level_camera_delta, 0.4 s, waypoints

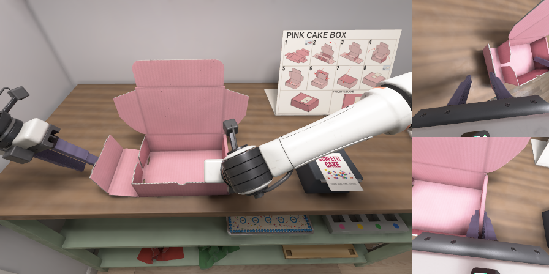R 59 457 307, -1 84 55, 100 0 3, 9. L -316 415 302, 43 88 21, 90 -43 -7, 55. Base. Head 0 46. Camera 1342, 0 72 70, 100 0 0

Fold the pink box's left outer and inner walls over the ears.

R499505500499500500492 L567469507522502494513 B500500500
